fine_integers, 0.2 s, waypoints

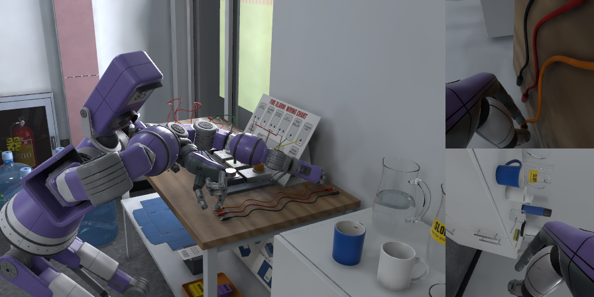R 494 -257 1044, 15 -85 -50, 99 17 0, 6, tips 15 32 124, 16 62 126, 6 43 74, -10 40 66. L 806 394 828, 44 75 -50, -86 51 0, 1, tips 15 -35 124, 16 -58 126, 7 -44 65, -10 -41 57. Base. Camera 660 -1181 1552, -14 92 -36, 99 15 1
49424,-25738,104374,14234,16894,-8182,600,1544,3161,12403,1588,6216,12584,634,4306,7390,-984,4018,6599,80563,39374,82846,-10605,18714,6182,71,1484,-3516,12395,1569,-5772,12619,665,-4403,6502,-994,-4112,5705,0,0,0

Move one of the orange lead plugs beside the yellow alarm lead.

49412,-25738,104375,14235,16894,-8179,594,1587,3181,12422,1578,6204,12582,631,4310,7404,-986,4018,6608,79256,38055,86547,-10524,18749,6139,41,1578,-3935,12290,1669,-5163,12417,665,-4503,6502,-994,-4212,5805,-1,-1,0
